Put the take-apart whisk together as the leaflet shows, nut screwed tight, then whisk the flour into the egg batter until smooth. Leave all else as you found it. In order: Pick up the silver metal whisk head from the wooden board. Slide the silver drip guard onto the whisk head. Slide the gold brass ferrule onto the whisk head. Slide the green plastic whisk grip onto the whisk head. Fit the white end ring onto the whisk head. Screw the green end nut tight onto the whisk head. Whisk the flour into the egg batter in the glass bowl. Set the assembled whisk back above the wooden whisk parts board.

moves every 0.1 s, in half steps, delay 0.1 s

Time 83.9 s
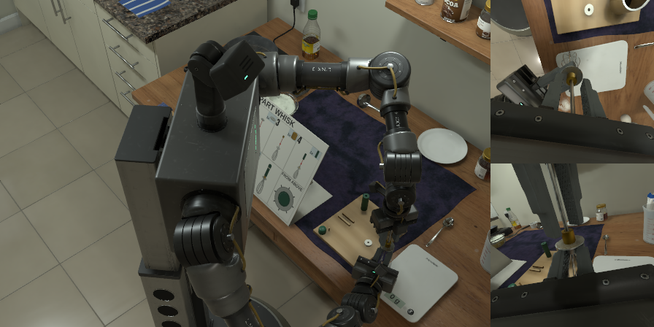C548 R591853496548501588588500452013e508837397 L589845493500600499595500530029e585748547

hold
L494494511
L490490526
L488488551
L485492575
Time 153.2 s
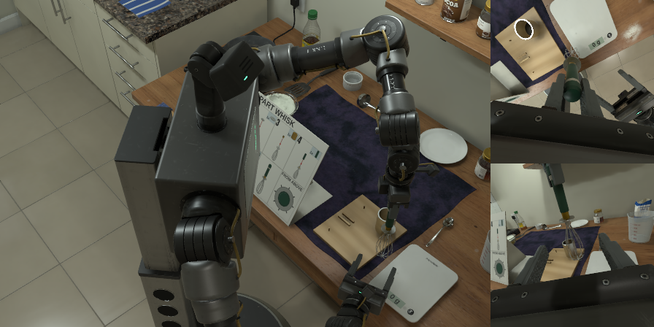C548 R578839472548501588588500452080e494827374 L588817499502600499494499400024e581725557

L488498626491500495500e482494637
L488502630491500495500
L485502629492500492500
R497500499 L486500627492500492500
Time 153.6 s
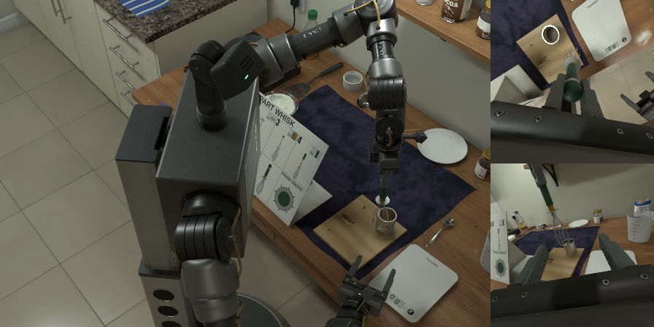C548 R577839472548501588588500452080e493827373 L586815526507599492493493400024e576724592

L485500629492500492500
L487500628493500494500e421522642
L486502631492500492500e404532643
L483504628490500493500e390538632
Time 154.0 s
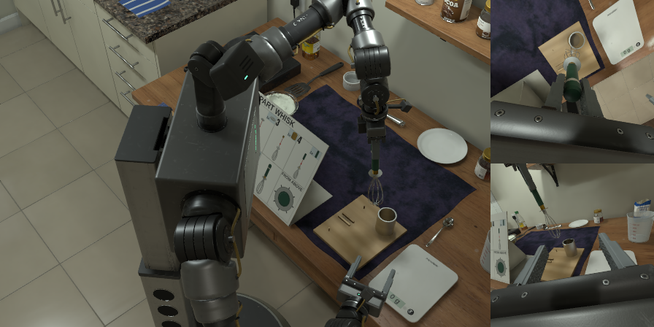C548 R577839471548501588588500452080e493827373 L584815549511599487493488401024e566728615

L476506627490500493500e377554627
L470508620492500492500e371562612
L465512618492500492500e360572599
L458514617491500491500e346582586
